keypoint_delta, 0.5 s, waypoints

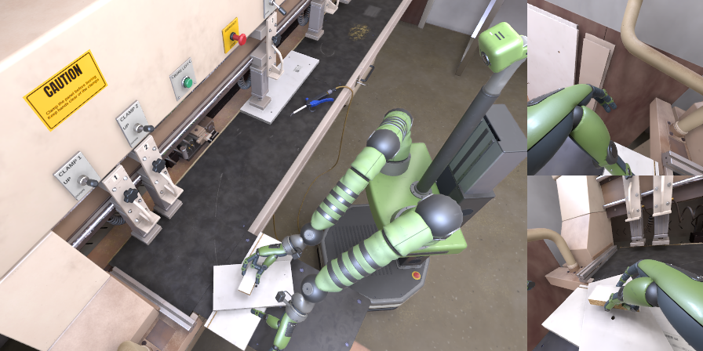R -32 1192 364, -33 72 -61, -92 -10 38, 7, tips 23 45 146, 14 99 143, 6 34 81. L -43 1115 174, -72 69 7, -2 -12 99, 116, tips 15 25 142, 23 -106 144, 6 -107 143. Camera 1278, -1 83 56, 100 1 0

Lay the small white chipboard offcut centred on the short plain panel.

R499522494495498501508500495t500516497i501484500m500500500 L500500500501500495501499504t500500500i500500500m500500500
